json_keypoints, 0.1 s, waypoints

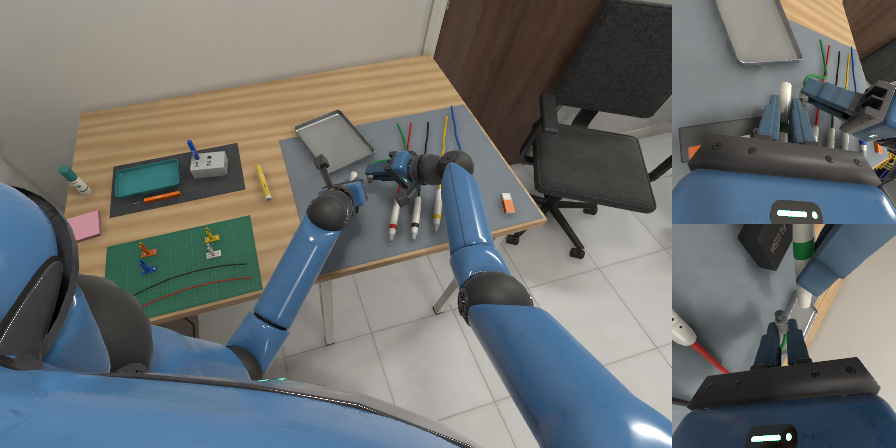R 679 119 64, 20 80 -57, -18 60 78, 14. L 613 156 78, 82 1 -58, 27 -89 36, 17. Camera 95 22 752, 50 17 -85, 32 -95 0
{"right": {"points": [655.5, 24.0, 133.3, 682.2, 109.0, 51.1, 676.2, 129.8, 77.8]}, "left": {"points": [514.7, 154.7, 147.3, 617.7, 140.1, 84.8, 607.8, 172.8, 71.7]}}

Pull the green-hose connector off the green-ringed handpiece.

{"right": {"points": [655.1, 27.0, 131.3, 681.0, 112.9, 50.9, 677.2, 125.6, 65.8]}, "left": {"points": [552.9, 208.5, 147.8, 651.6, 208.2, 78.8, 645.7, 227.0, 73.3]}}
